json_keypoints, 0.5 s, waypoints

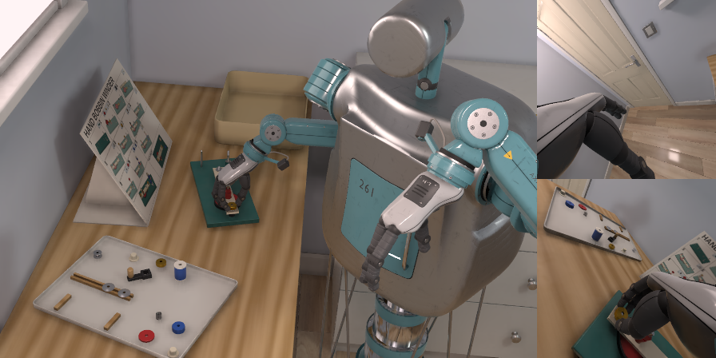R 127 -475 53, 0 0 -100, 93 -37 0, 17, tips 11 30 124, 24 62 125, 5 62 126. L 426 266 504, 0 0 -100, -100 0 0, 96, tips 15 12 123, 21 -106 124, 4 -106 125. Base. Camera 1133 766 1188, -56 -62 -55, -76 65 5
{"right": {"points": [127.2, -475.2, 173.2, 110.4, -468.7, 53.1, 144.4, -482.2, 53.2], "thumb": [10.7, 30.3, 124.0], "index": [24.4, 61.6, 124.8], "middle": [5.2, 62.3, 125.9]}, "left": {"points": [425.9, 266.4, 623.7, 367.8, 266.3, 503.7, 483.8, 266.3, 503.6], "thumb": [15.2, 12.0, 123.1], "index": [21.2, -105.7, 124.2], "middle": [4.1, -106.2, 125.3]}, "base": [0.0, 0.0, 0.000]}

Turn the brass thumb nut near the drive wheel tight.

{"right": {"points": [127.1, -475.1, 174.5, 104.4, -466.2, 54.5, 149.9, -484.5, 54.6], "thumb": [13.1, 22.6, 124.1], "index": [25.3, 71.1, 125.0], "middle": [5.2, 70.2, 126.0]}, "left": {"points": [425.8, 266.7, 623.7, 367.7, 266.5, 503.7, 483.7, 266.5, 503.6]}}
